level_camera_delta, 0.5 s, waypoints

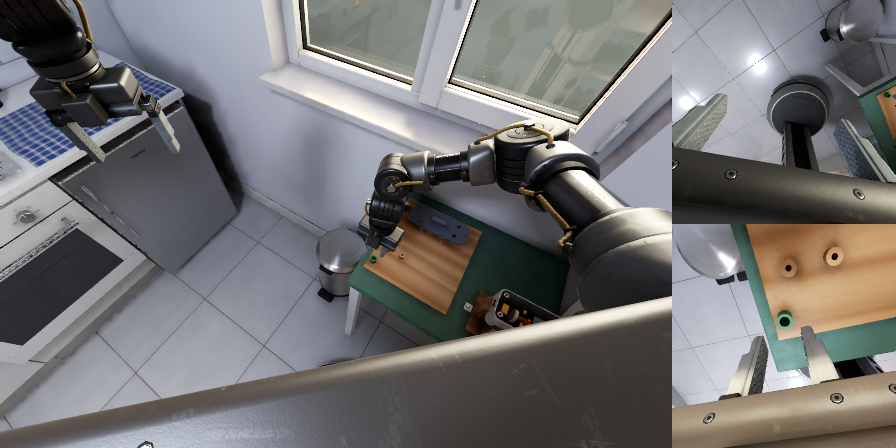R 117 715 383, 0 100 0, 83 0 -55, 35. L -334 318 358, 0 100 0, 98 0 18, 110. Base. Camera 799, 0 84 55, 100 0 0

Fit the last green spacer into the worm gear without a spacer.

R501559499 L500500500 B500500500
